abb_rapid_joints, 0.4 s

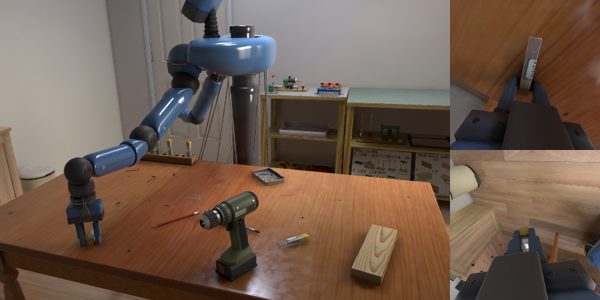R joints 36 33 68 28 -91 47, 613 -468 664, 39 29 -87, -89 -10 -44, 17. L joints 85 62 36 0 -98 -147, 137 869 763, 0 0 -100, -89 -46 0, 34. Torso joints 457. Base. Camera -551 1679 1367, 29 -90 -32, -96 -29 -3
T_ROB_R: MoveAbsJ [35.5,32.8,67.9,27.9,-90.7,47.5], vmax, fine, tool0;
T_ROB_R: g_MoveTo 16.6;
T_ROB_L: MoveAbsJ [85.0,61.7,35.8,-0.1,-97.5,-147.5], vmax, fine, tool0;
T_ROB_L: g_MoveTo 33.7;
Set_torso [457.0];
Set_base [0.0,0.0,0.0];

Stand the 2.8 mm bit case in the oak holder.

T_ROB_R: g_MoveTo 12.4;
T_ROB_L: MoveAbsJ [85.0,61.7,35.7,-0.1,-97.3,-147.5], vmax, fine, tool0;
T_ROB_L: g_MoveTo 12.7;
